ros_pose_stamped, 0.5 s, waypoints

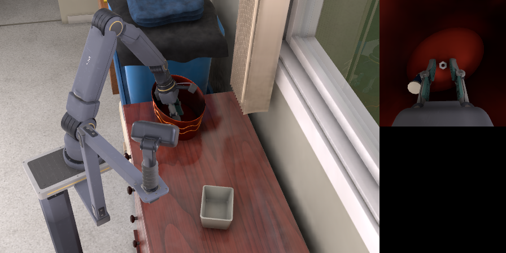R 484 28 24, 23 -21 -95, -68 -74 0, 32. Camera -183 -1033 1203, 40 59 -70, 84 -54 3
pose: {position: {x: 0.4842, y: 0.0276, z: 0.0235}, orientation: {x: 0.920, y: -0.359, z: 0.145, w: 0.055}}
gripper: {position: 0.0317}

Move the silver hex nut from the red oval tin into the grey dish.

pose: {position: {x: 0.4842, y: 0.0276, z: 0.0236}, orientation: {x: 0.921, y: -0.359, z: 0.144, w: 0.055}}
gripper: {position: 0.0000}
